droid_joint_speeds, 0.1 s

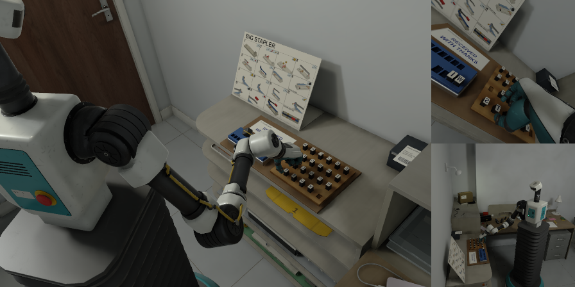R joints -3 28 93 3 -61 43, 422 -449 62, 0 0 -100, 82 -58 0, 17, tips 15 24 124, 15 69 125, 7 43 74, -10 40 66, -21 39 60. Torso joints 442. Base. Camera -411 -565 965, 68 30 -67, 26 -95 -15

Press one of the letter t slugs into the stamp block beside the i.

[0.02, -0.07, -0.14, -0.06, 0.12, -0.02, 0.88, -0.001, 0.020, 0.000, 0.001, -0.024, 0.000, 0.000, 0.000, 0.000, 0.000, 0.000, 0.000, 0.000, 0.000, 0.000, 0.000, 0.000, 0.000, 0.00]
